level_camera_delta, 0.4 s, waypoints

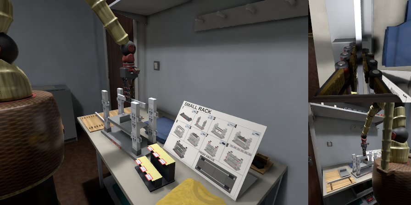R -139 242 880, 0 100 0, 74 0 67, 9. Base. Camera 514, 0 29 96, 100 -1 0

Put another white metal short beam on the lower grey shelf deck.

R504502501500500500491 B500500500
